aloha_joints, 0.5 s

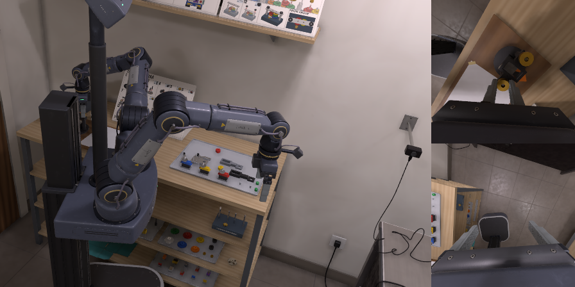R joints -16 31 -7 71 -16 82 13, 528 -188 360, 0 0 -100, 0 -100 0, 110. L joints 97 47 -58 82 61 67 27, -251 583 122, 0 0 -100, -22 98 0, 24. Torso joints 584. Base. Camera 272 -1218 1136, 7 85 -52, 99 -1 13
[1.700, 0.827, -1.019, 1.425, 1.064, 1.174, 0.469, 0.22, -0.281, 0.533, -0.126, 1.243, -0.284, 1.436, 0.220, 1.00, 0.584, 0.000, 0.000, 0.000]

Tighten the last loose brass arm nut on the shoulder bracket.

[1.771, 0.752, -0.864, 1.426, 0.939, 1.098, -0.521, 0.13, -0.282, 0.532, -0.125, 1.238, -0.284, 1.441, 0.220, 1.00, 0.582, 0.000, 0.000, 0.000]
